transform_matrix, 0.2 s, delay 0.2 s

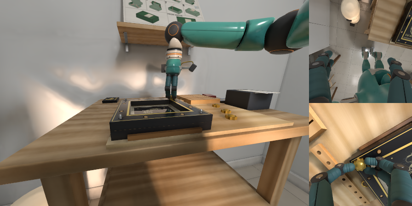R 536 -255 849, -1 1 -100, -79 61 1, 19, tips 0 -20 129, 12 16 130, -12 15 131. L 359 192 1069, 0 0 -100, 0 -100 0, 126, tips 0 75 145, 12 -74 147, -12 -74 147. Base. Camera 178 -34 924, 91 -36 -22, -37 -93 0
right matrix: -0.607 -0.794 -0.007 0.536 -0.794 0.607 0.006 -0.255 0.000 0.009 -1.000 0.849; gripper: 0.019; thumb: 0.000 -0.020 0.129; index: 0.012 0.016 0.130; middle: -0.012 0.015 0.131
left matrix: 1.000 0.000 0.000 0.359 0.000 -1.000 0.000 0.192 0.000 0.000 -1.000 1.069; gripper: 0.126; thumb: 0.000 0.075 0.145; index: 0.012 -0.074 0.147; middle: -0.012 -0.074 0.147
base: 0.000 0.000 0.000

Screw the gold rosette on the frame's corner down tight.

right matrix: -1.000 0.015 -0.006 0.538 0.015 1.000 0.007 -0.255 0.006 0.007 -1.000 0.849; gripper: 0.004; thumb: 0.000 -0.009 0.123; index: 0.012 0.006 0.125; middle: -0.012 0.006 0.125
left matrix: 1.000 0.001 0.000 0.359 0.001 -1.000 0.000 0.192 0.000 0.000 -1.000 1.070
